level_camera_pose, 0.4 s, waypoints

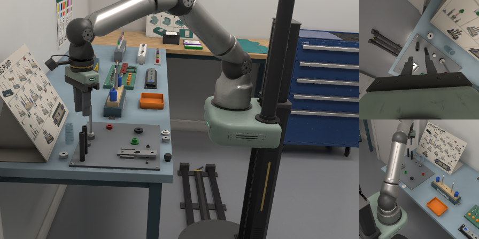R -251 436 1120, 1 100 0, -68 0 73, 31. Base. Camera 598, 3 37 93, 100 -7 0
R437609530501600500432500573031 B500500500

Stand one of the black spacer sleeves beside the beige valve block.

R437626528500600501433499574031
